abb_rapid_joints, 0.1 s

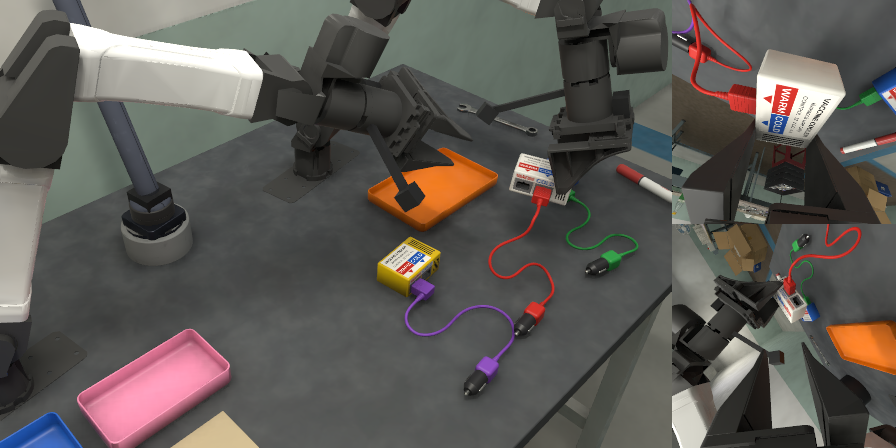R joints 62 22 87 6 88 -79, 372 200 214, 39 82 -42, -37 -28 -88, 39. L joints -8 24 73 64 88 7, 472 347 132, 33 1 -94, -25 97 -8, 54. Camera 687 -473 672, -47 63 -62, 80 60 1
T_ROB_R: MoveAbsJ [61.5,21.7,87.4,5.9,87.5,-78.7], vmax, fine, tool0;
T_ROB_R: g_MoveTo 38.5;
T_ROB_L: MoveAbsJ [-8.2,23.7,73.1,64.1,87.9,7.4], vmax, fine, tool0;
T_ROB_L: g_MoveTo 54.5;

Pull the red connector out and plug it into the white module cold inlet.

T_ROB_R: MoveAbsJ [61.5,22.3,69.7,33.3,88.4,-70.5], vmax, fine, tool0;
T_ROB_R: g_MoveTo 38.7;
T_ROB_L: MoveAbsJ [-8.2,20.7,78.9,60.5,93.9,19.9], vmax, fine, tool0;
T_ROB_L: g_MoveTo 44.5;
